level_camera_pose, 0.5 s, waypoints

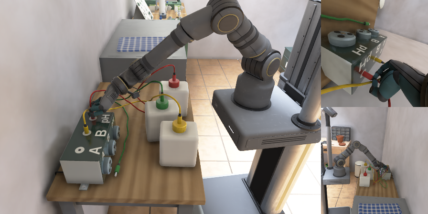R -232 462 648, -87 48 10, -8 5 -100, 0, tips 11 35 88, 15 49 91, 5 38 53. Base. Camera 591, 0 57 82, 100 -1 0
R442615412413548510492505400000t500500500i500500500m500500500 B500500500

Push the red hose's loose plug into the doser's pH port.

R442614411413548511492507401009t503488504i499507501m500499509
